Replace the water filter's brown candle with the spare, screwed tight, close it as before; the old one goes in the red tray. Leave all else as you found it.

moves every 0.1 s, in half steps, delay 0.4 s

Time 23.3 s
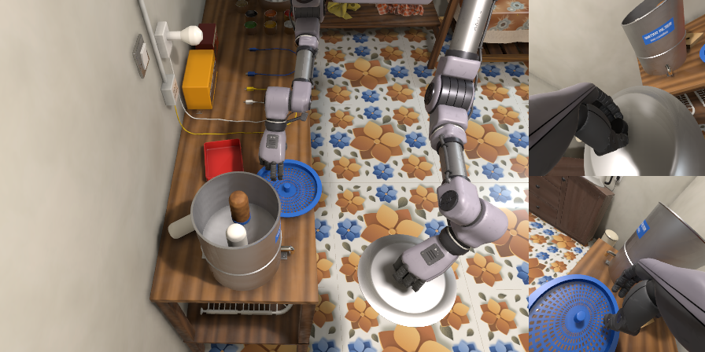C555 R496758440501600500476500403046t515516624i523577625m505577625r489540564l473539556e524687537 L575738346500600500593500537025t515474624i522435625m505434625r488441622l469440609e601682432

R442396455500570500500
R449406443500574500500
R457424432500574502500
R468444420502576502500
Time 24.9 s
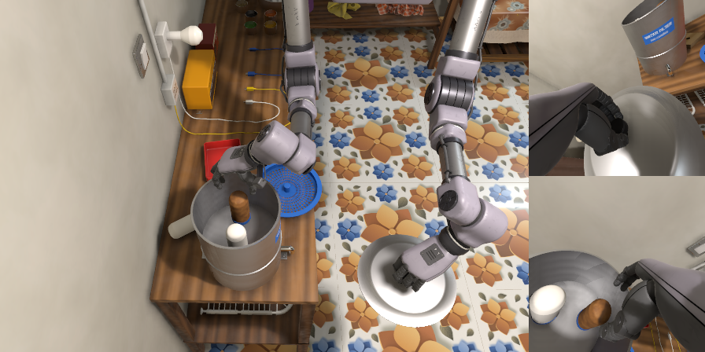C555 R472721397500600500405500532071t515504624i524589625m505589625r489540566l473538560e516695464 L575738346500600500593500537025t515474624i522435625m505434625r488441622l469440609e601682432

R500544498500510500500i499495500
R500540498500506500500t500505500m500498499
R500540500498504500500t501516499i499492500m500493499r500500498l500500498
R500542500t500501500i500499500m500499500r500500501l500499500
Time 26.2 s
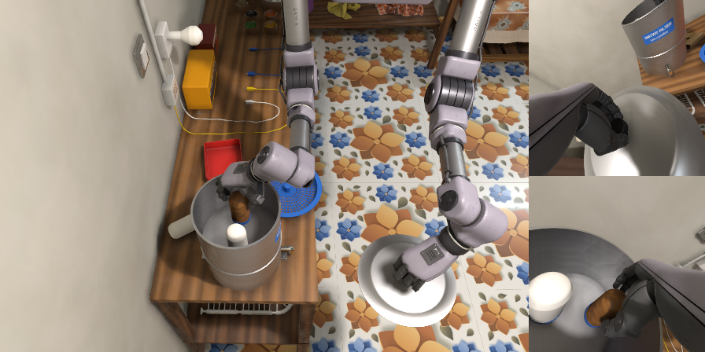C555 R472735397500600500408500539058t515510624i524583625m505583625r489540566l473538560e515696466 L575738346500600500593500537025t515474624i522435625m505434625r488441622l469440609e601682432

R500500500500486500500t501518497i500493499m500494498r500500498l500500498
R500500500500476500500t502533491i499486497m500487495r500500497
R500500500500460500500t503540487i499481496m500483494r500500497l500500497
R500498500500444500500r500500497
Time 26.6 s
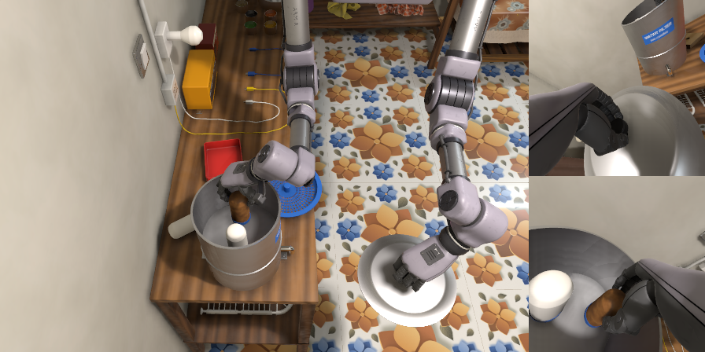C555 R472735397500600500406500535047t515515625i523577626m505577626r489540566l473538560e515696467 L575738346500600500593500537025t515474624i522435625m505434625r488441622l469440609e601682432

R498498498500426500500t501540486i498478495m500480494r500500497l500500498
R498498498500414500500t500540486i498477495r500500497l500500498
R498498500498412500500r500500497l500500498
R498498500498418500500i498478495r500501497l500500498
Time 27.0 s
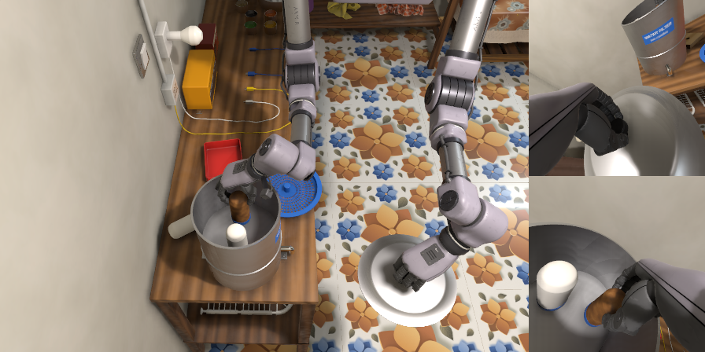C555 R472735397500600500400500507043t518518624i523577625m505576625r489540563l473538557e517698473 L575738346500600500593500537025t515474624i522435625m505434625r488441622l469440609e601682432

R498498500500430500500
R498498500500444500500r500501498l500501498
R498498500498468500500
hold
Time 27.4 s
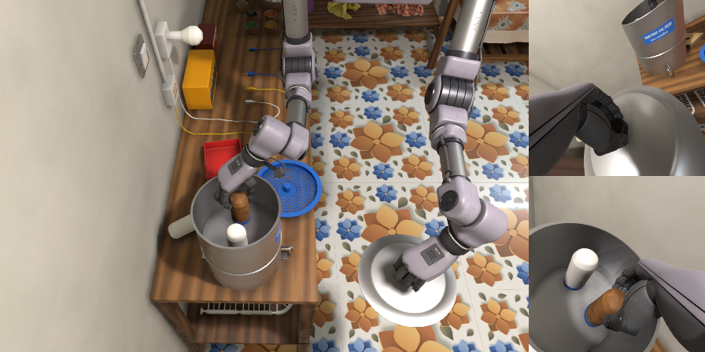C555 R472735397500600500415501447043t515518624i523576625m505576625r489540559l473538554e513700487 L575738346500600500593500537025t515474624i522435625m505434625r488441622l469440609e601682432

Rr500501499l500501498
hold
Rt502532491i499484497m500485496l500501499
Rt501511498i500494499m500495499l500500501
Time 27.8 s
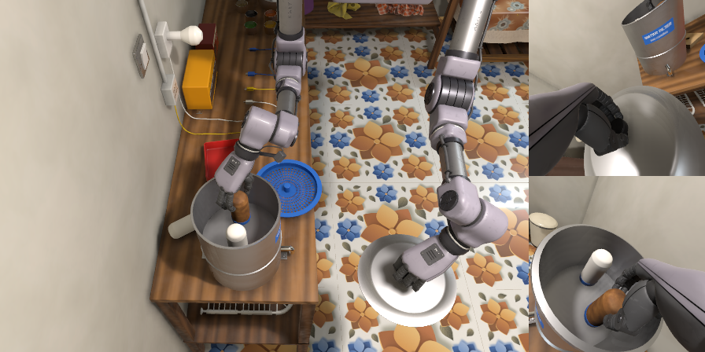C555 R472735397500600500432500427043t515518624i523576625m505576625r488541557l473539552e509701492 L575738346500600500593500537025t515474624i522435625m505434625r488441622l469440609e601682432

R498498500500502502500t500499500i500501500m500501500r500499501
R496496498496504508500l500499501
R494492498489508511500i500501500m500501500
R492490498483514517500t500501500i500501500m500501500
R488490495479516521500t500501499i500503500m500503500
R480492501485510515500t500498499i501506500m500506500r500499502l500499502
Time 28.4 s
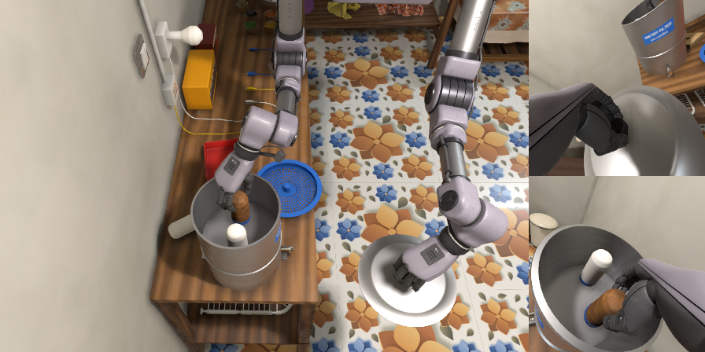C555 R472735396499600499431499428047t515515624i523578626m505577625r488542557l472539552e510701493 L575738346500600500593500537025t515474624i522435625m505434625r488441622l469440609e601682432

R470496507494504506500t500502500r500499505l500499505
R462496502t500506500i500502500m500502500r500499506
R462498492t500510500i500499500r500499506l500500504
R469498480t502513500m500499500r500500504l500500503
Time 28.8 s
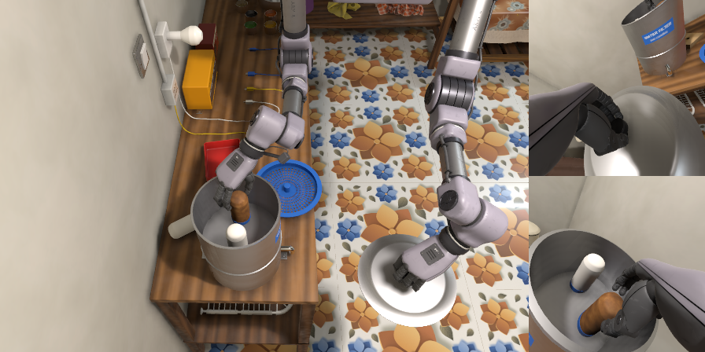C555 R470733396486598488426482435057t515507624i523579625m505579625r488541557l473539552e514701496 L575738347500600500593500537025t515474624i522435625m505434625r488441622l469440609e601682432

R475498471t504514500
R488498461t506514501
R502496458t509512501r500500501
R518498463t510507501
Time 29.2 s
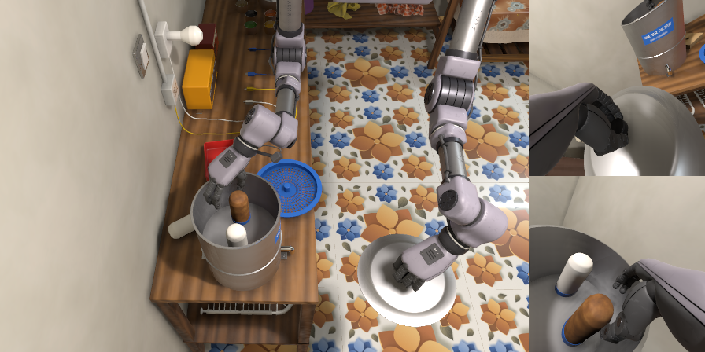C555 R463733397485598488426481436064t511504624i524582626m505583625r489540564l473538558e506701497 L575738347500600500593500537025t515474624i522435625m505434625r488441622l469440609e601682432

R529498471t510500501
R535502486t508493501
R536504500t505489501
R533506512t502487501
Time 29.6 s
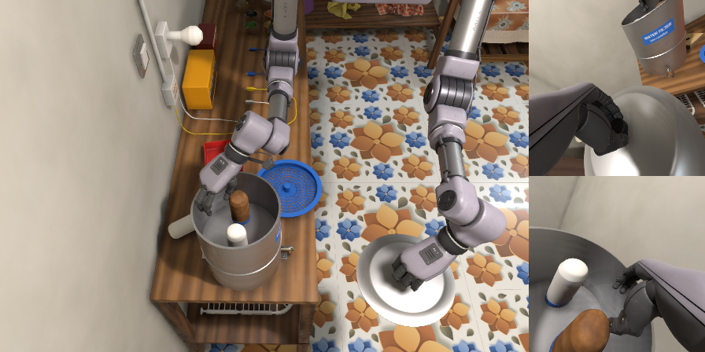C555 R460733390484598487426480436045t511522624i524582626m505582625r489540566l473538559e505701490 L574738346500600500593500537025t515474624i522435625m505434625r488441622l469440609e601682432

R527506521t498484500
R517506531t496482500
R508508536t491482500
R496508538t488485500
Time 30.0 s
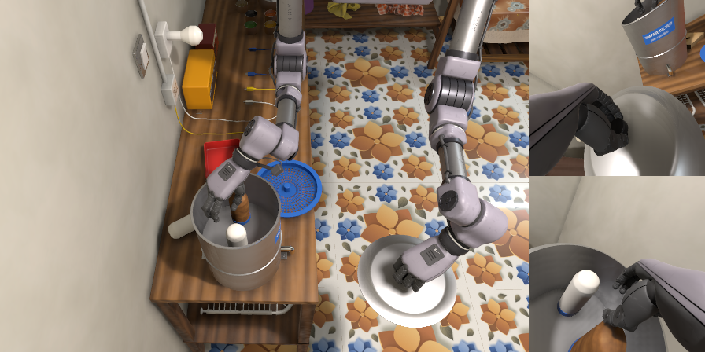C555 R466732386485598486426480436042t522525624i524582626m505582625r489540566l473538559e512701488 L575738346500600500593500537025t515474624i522435625m505434625r488441622l469440609e601682432

R486508533t486490500
R477510529t487498500
R471510519t490504500
R468506504t493508500
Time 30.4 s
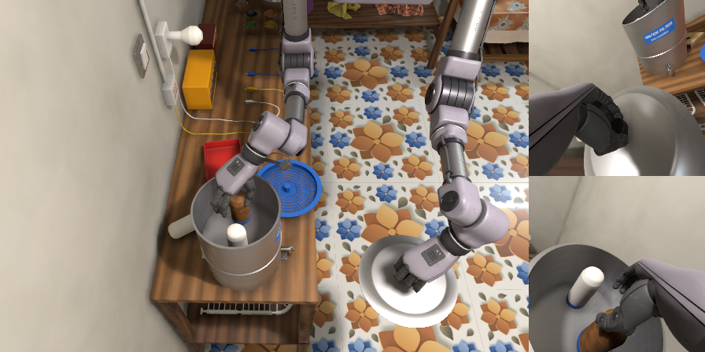C555 R470731391485598486425480437058t526509624i524582626m505582625r489540566l473538559e514701493 L575738346500600500593500537025t515474624i522435625m505434625r488441622l469440609e601682432

R468500492t497510500
R471500483t500511500 Lt504473491i499512497
R477500473t504512501
R492498464t507512501
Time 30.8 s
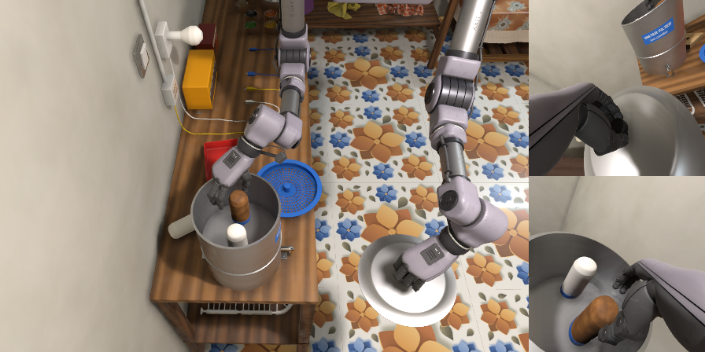C555 R466732396486598487425481436067t512500624i524582626m505582625r489540566l473538559e509701497 L575738347500600500593500537025t515474624i522435625m505434625r488441622l469440609e601682432

R506498460t509511501
R522498465t510507500 Lt503475492
R533500474 Lt503476492i500512496m500513494
R541506490t510494501
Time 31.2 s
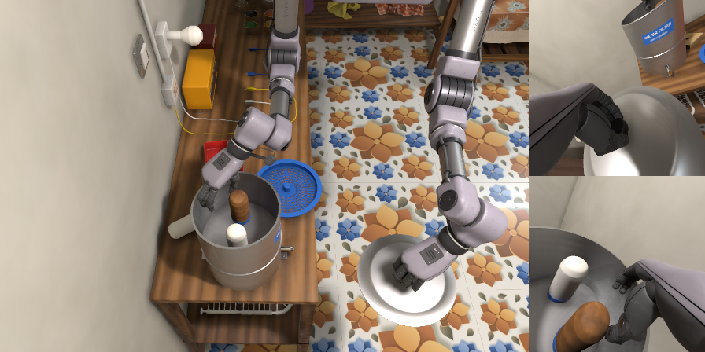C555 R460732393485598488426480436059t505508623i524582626m505582625r489540566l473538559e504701493 L575738347500600500593500537025t516474624i522435626m505434625r488441622l469440609e601682432

R540508506t509488502 Lt503476493i500511497
R533508518t506484502 Lt503475492
R525508527t501482502 Lt502474491i500512496
R514510533t497480502
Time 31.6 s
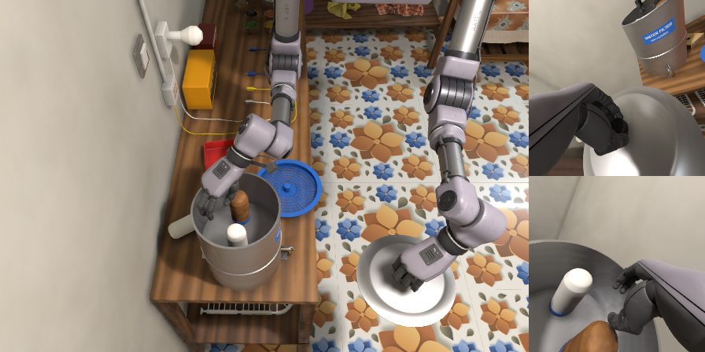C555 R463731386485598487426480436041t513526622i524582626m505582625r489540566l473538559e509701487 L575738346500600500593500537025t516474624i522435626m505434625r488441622l469440609e601682432

R504510536t495480501
R494512538t492482500
R484510533t490489499 Lt503472491i499513496m500514494
R475508523t489497500 Lt503472490i499514496
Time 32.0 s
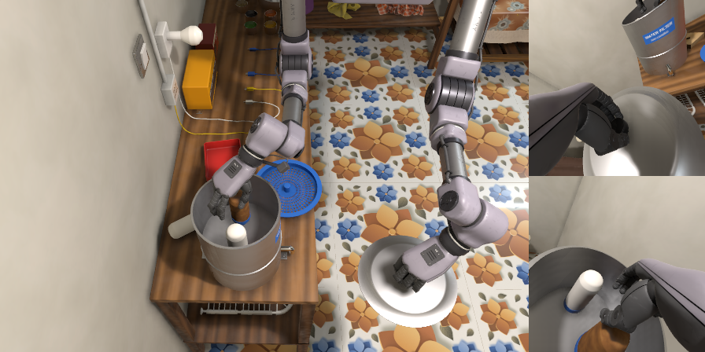C555 R469730388485598486425480437046t527521623i524582626m505582625r489540566l473538559e514701490 L575738346500600500593500537025t516474624i522435626m505434625r488441622l469440609e601682432

R471502517t491504500 Li499514496
R473500527t490508500
R482502537t492511500
R507502526t498510500 Lt502473491i499513496
